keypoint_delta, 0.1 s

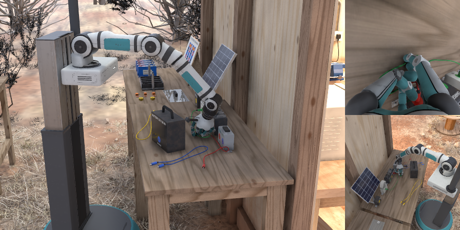R 128 886 2180, -28 87 41, 63 -16 76, 35, tips 0 32 91, 18 -7 151, 10 14 151, -16 22 108, 18 6 106. Base. Camera 897, 0 33 94, 100 1 0

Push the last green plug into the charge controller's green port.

R499502501498502495504501502t500496510i508499500m505507500r500500500l505502485 B500500500
